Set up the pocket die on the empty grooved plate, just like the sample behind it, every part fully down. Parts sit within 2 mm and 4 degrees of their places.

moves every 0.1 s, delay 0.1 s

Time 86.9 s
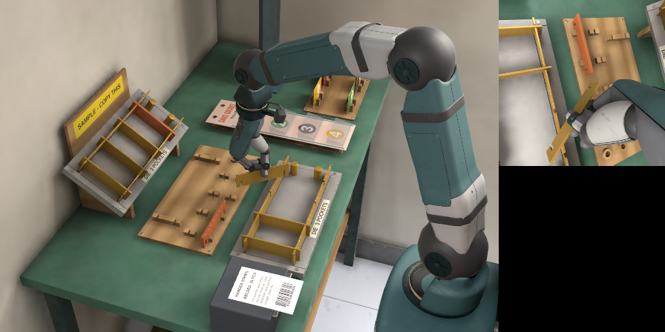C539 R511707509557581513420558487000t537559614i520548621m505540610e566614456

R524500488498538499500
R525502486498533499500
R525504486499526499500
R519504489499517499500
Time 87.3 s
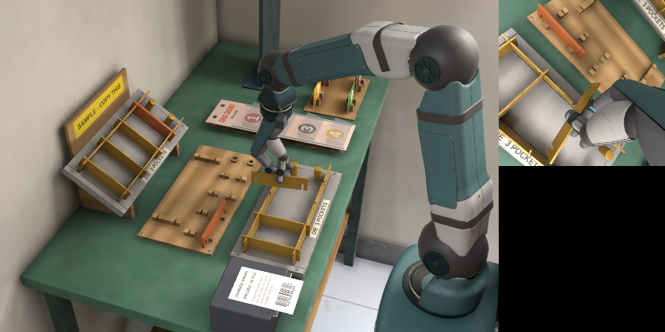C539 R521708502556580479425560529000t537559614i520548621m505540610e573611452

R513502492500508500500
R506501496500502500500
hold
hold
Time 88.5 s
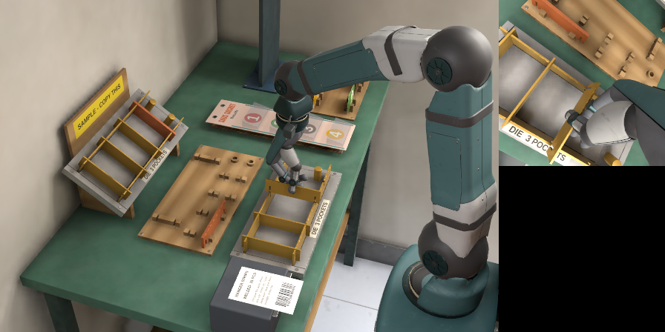C539 R527712499554579472430561537000t537559614i520548621m505540610e575611450

R500508500
R500508500
R500508500
R500508499
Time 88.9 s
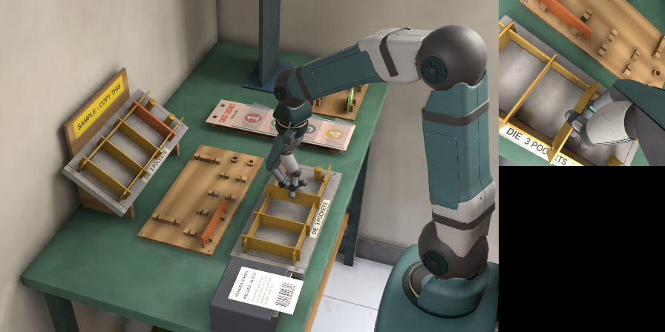C539 R527715499554579471430561536000t537559614i520548621m505540610e574611452

R500508500
R500507500
R500505501
R500503501
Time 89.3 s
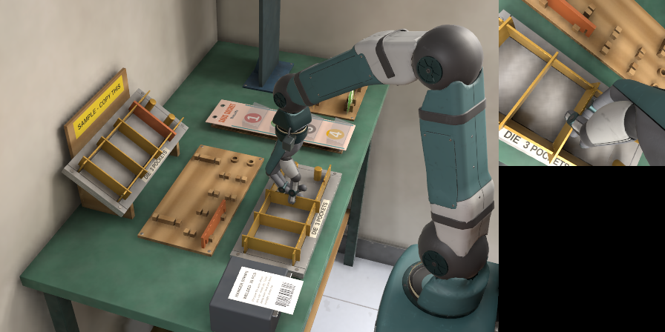C539 R527718499554579472430561536000t537559615i520547621m505540610e573611453

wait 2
Rt500502499i501500501
hold
Rt500502499i500499500
Rt500501499
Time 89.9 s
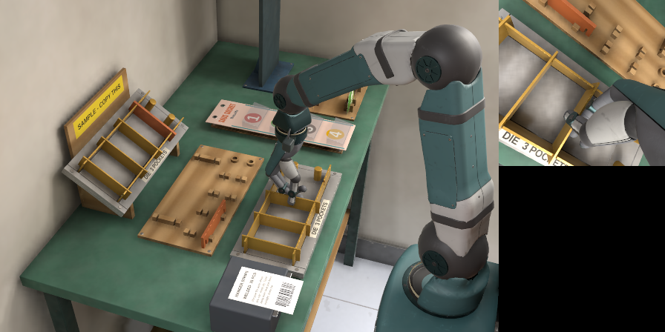C539 R527719499554579472430561537000t539558614i521547621m505540610e572612453

Ri500501500
Rt500501499
Rt500501499i500503501
Rt501501499i500503501
hold
Rt502501499i500499500
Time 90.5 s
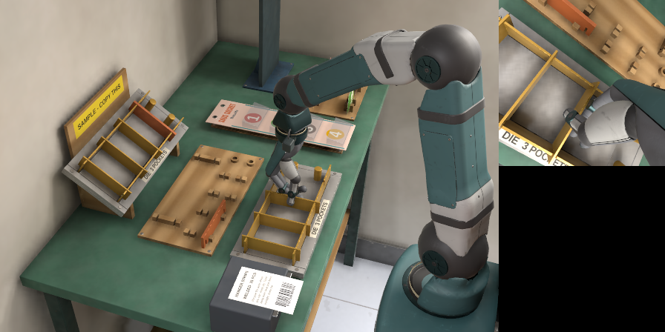C539 R527719499554579472430561537000t541559613i521548621m505540610e572612453

Rt502501499i500497499
hold
Rt507501497i500497499
R500499500t507501498
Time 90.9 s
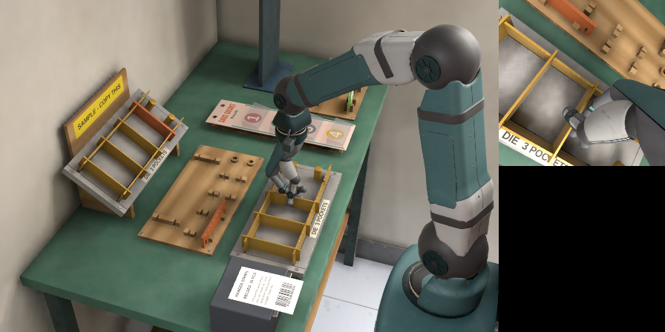C539 R527719499554579472430561536000t543560612i521547621m505540610e572612453

R501496500t507501498i500499500
R501489501t506501498i500501501
R499483500500499500500i500503501
R492481498500493500500t503500498
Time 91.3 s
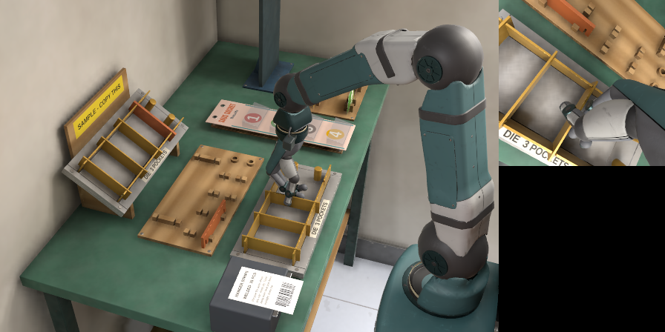C539 R527717499554579472430561537000t551561610i521545621m505540610e573611452

R484481497501486501500i500501500
R474486496501476501500
R466492494501467501500
R463498493502462501500
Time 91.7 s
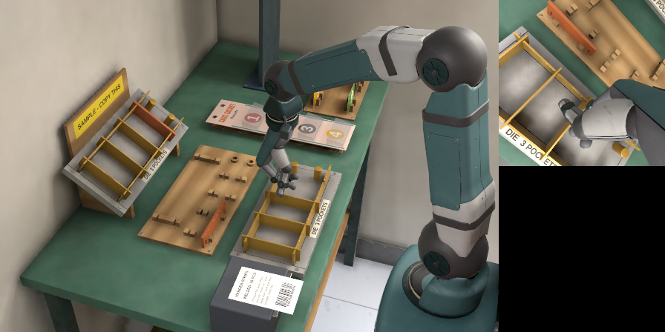C539 R521710498558580484423560522000t554561608i521548622m505540610e573611450

R464500493502461502500
R464499493502460502500
R463500492502460501500
R463500491503461501500
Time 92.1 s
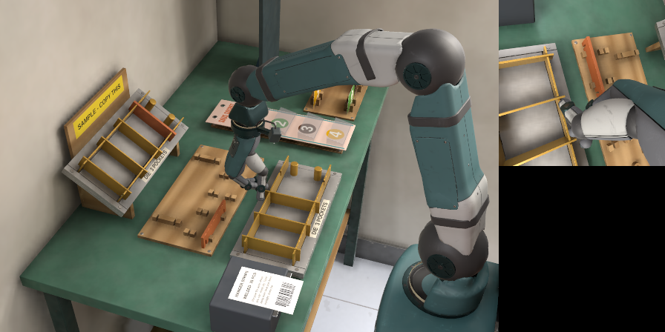C539 R503709496553581524424558472000t554561608i521547621m505540610e563614452

R462500490503462502500
R462502488503465502500
R464505488502470501500
R473506490501480501500
